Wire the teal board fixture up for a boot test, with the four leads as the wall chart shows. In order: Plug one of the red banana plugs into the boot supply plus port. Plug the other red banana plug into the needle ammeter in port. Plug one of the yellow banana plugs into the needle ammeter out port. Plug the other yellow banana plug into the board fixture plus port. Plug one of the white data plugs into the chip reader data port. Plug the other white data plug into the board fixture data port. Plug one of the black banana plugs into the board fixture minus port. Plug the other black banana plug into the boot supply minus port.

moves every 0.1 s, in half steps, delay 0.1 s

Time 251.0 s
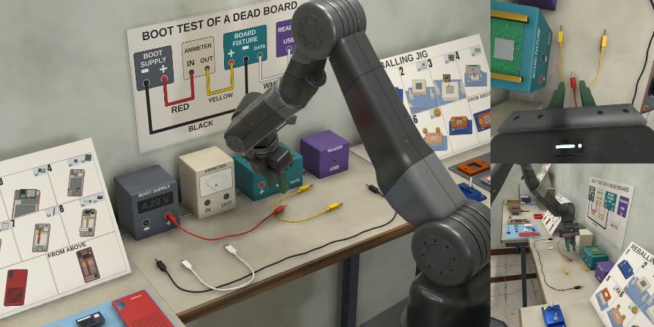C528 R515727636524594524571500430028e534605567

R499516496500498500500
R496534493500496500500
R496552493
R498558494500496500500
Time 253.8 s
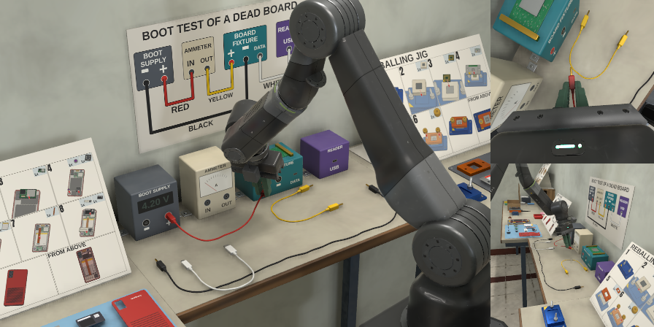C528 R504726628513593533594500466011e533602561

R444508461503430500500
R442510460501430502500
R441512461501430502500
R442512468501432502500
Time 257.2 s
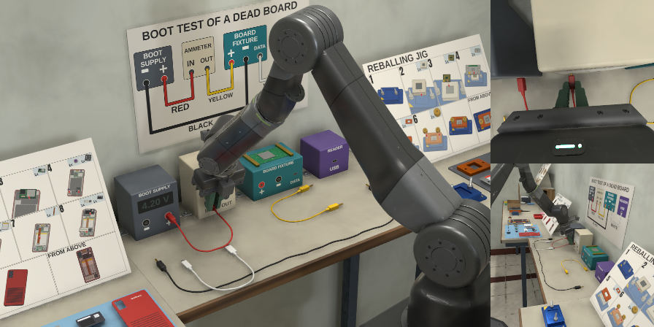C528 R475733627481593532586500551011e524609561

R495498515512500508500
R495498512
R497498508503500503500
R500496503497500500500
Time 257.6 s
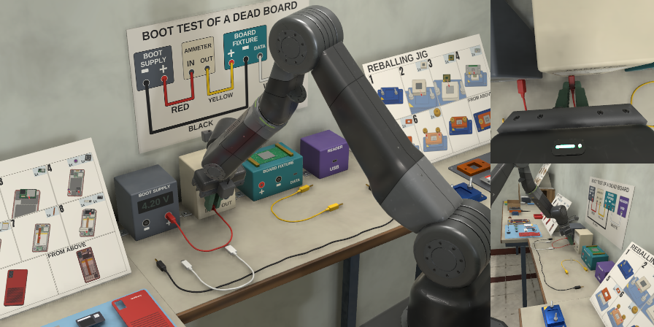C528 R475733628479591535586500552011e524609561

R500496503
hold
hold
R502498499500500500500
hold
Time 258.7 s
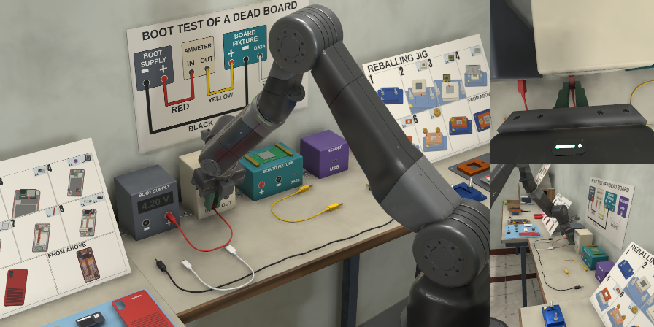C528 R475733627480592533586500551019e524609561

hold
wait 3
R509476495501502502493
R520452493501508502500
R549442505498528504500
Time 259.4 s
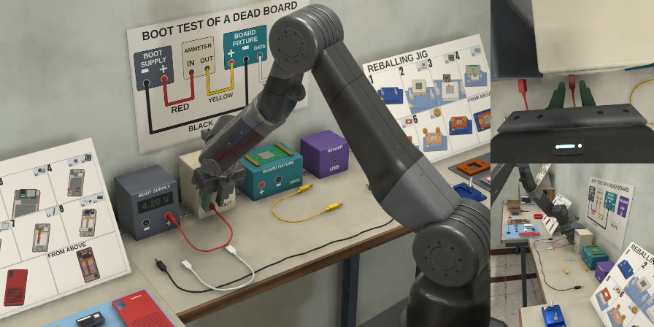C528 R475731627480592533586500551028e525608560

R577446526494550508500
R597460546493564511500
R606476557495572512500
R607490561496576514500
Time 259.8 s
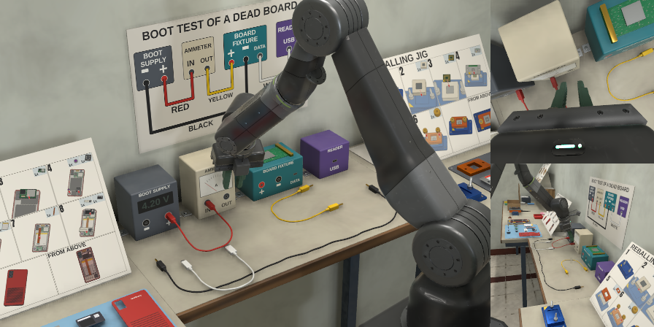C528 R490720632486592536598507520021e535600559

R606500560499578514500
R606512560500578513500
R605520558503576513500
R595524553505570512500
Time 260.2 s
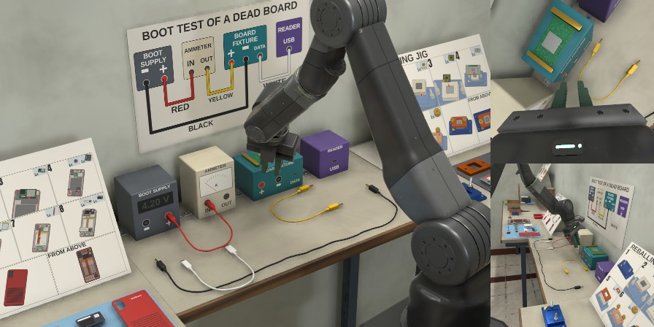C528 R513720645498592539591517463021e543600566

R583524545506560510500
R560520533505544506500
R535512520503526503500
R516504507503512500500
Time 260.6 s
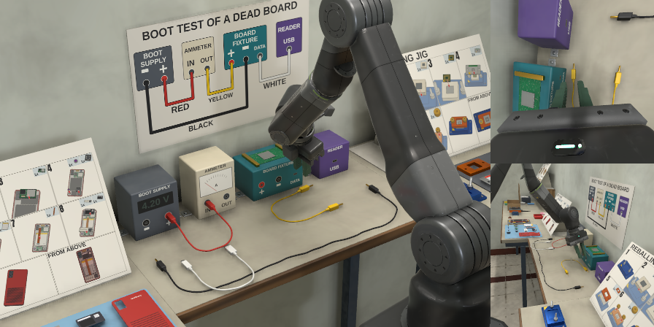C528 R531726655509591540565525428021e547604575

R506500500503504500500
hold
hold
hold
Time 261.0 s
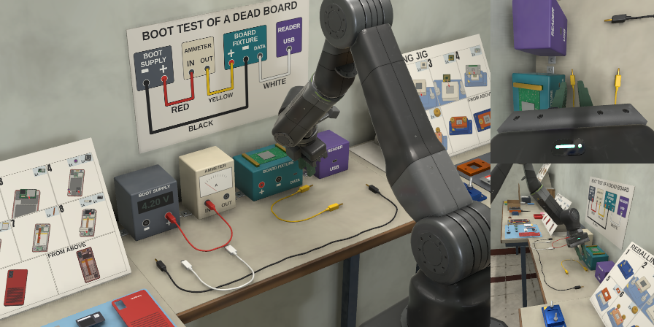C528 R533727656511591541561526425021e547604576

hold
hold
hold
R500498497
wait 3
R497514503
R495534507500502500500
R493554511
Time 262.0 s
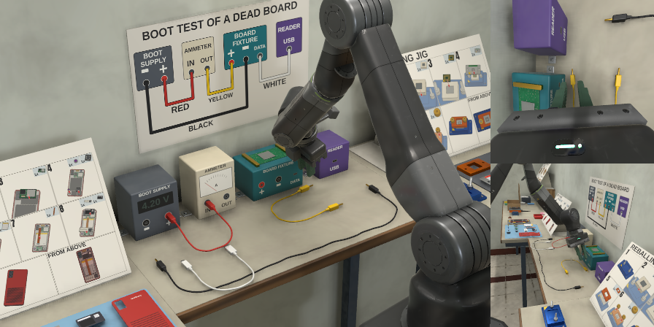C528 R533728657511591541561526425021e547605577

R493562514
R495550510
R495530504
R497512500
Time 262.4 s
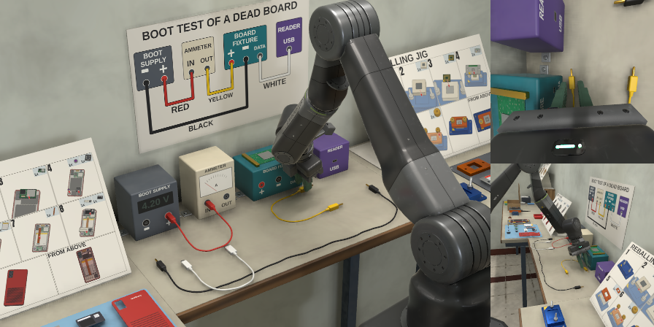C528 R531740659512591540560526424021e543613584

hold
hold
R502498499500500500479
hold
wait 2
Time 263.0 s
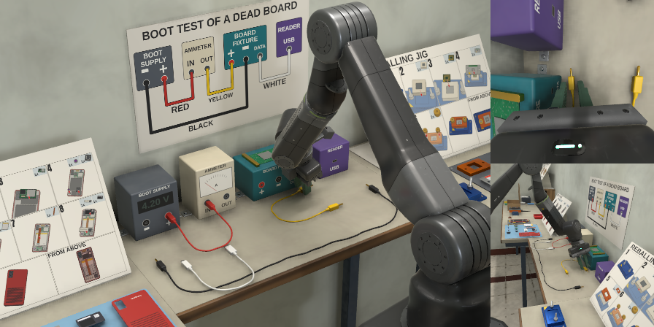C528 R531741660512591540560526425021e543615585

hold
hold
hold
hold
R503478495
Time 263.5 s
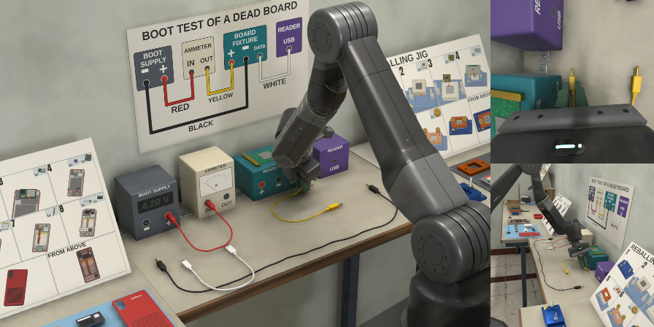C528 R531741659512591540560526424011e543614585

R507450486500498500500
R503420463499484498500
R494410437496468495500
R476432416494448492500
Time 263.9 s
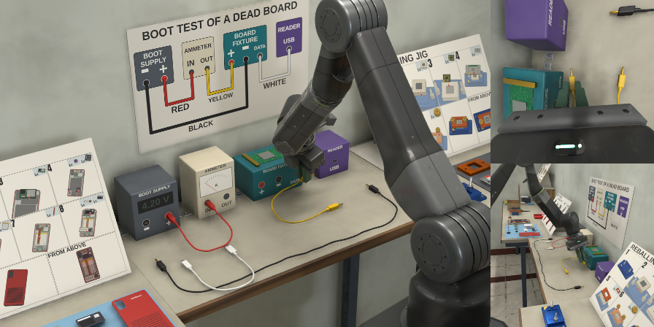C528 R531729654509591541567525430011e546607578

R458464407491430489500
R445486410493422485500
R436496418495422485500
R426506429497422487500
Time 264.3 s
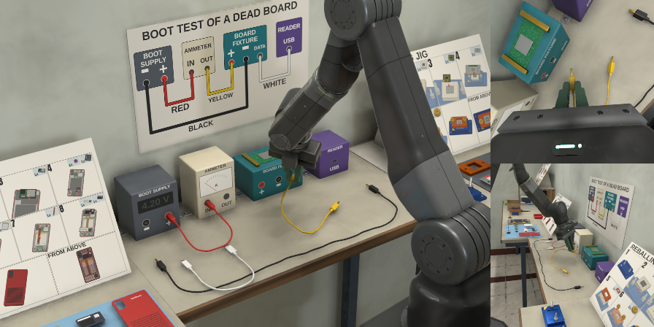C528 R521721635497593538595515472011e548596563

R420514440497422487500
R412524452501422486500
R408530466502426487500
R415532493502442490500
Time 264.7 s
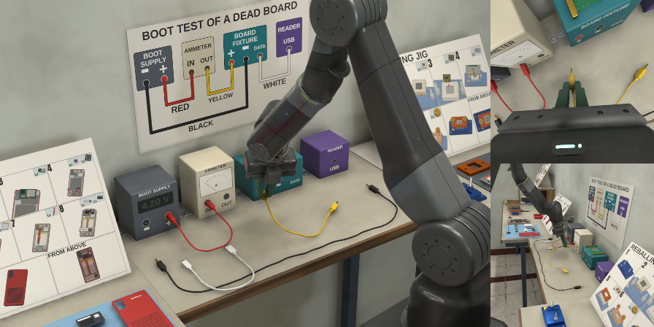C528 R503725624486594532596504529011e541596558

R430530520502462493500
R455524530500480497500
R475514526
R492504515501500502500
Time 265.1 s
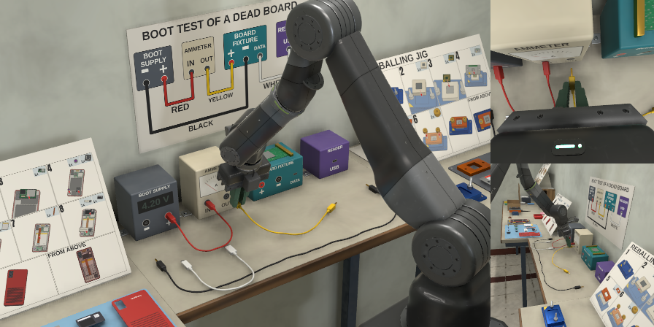C528 R489731628483594529586500552011e532604562

hold
R503498500
hold
hold
hold
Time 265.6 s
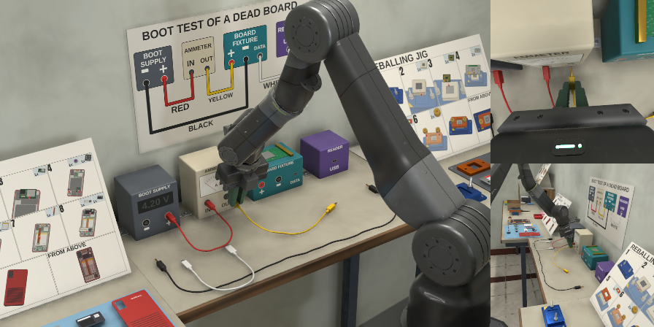C528 R489732629482594529586500551011e531605563

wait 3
R501498502
R500498506
R499500508
R498500507
R497498508
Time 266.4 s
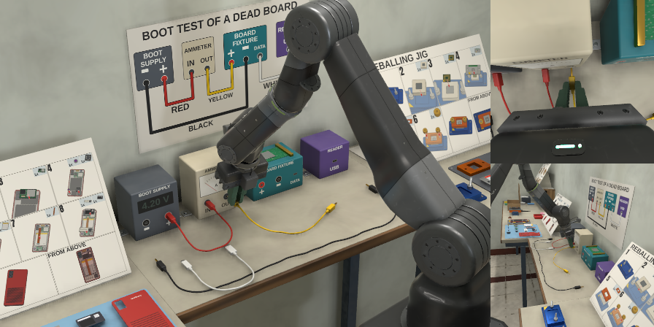C528 R489732631482594529586500551011e531606564

R495498507
R495498507
R495498510
R496498511
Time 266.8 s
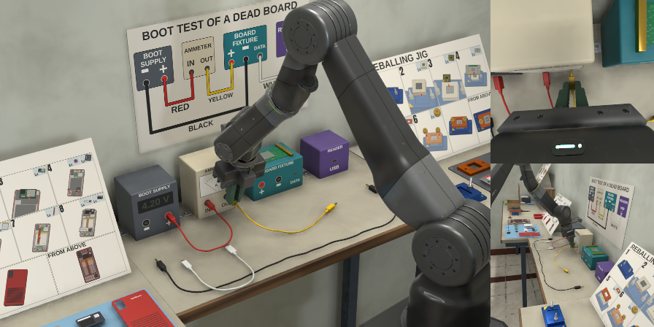C528 R487732632483594529586500551011e530607565

R496498511
R495498512
R496498511
R493498514
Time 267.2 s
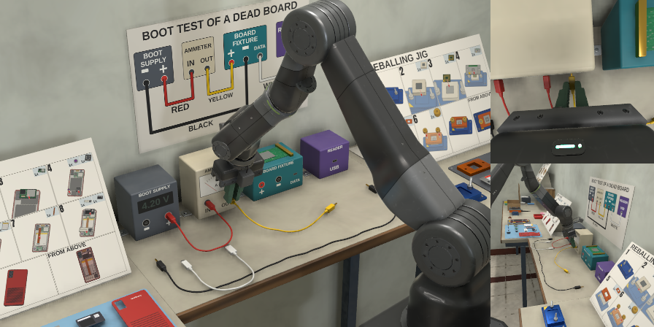C528 R487732633483594528586500551011e530607566

R493498516
R491498518508500503500
R495500515511500507500
R498498510
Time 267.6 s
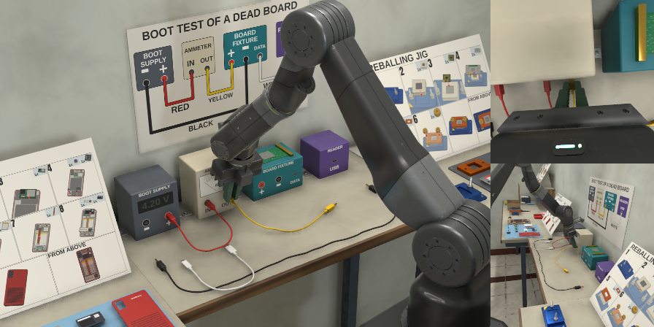C528 R486732635482594530586500552011e530608566

R500498506501500502500
R503496500499502498500
hold
R503498500
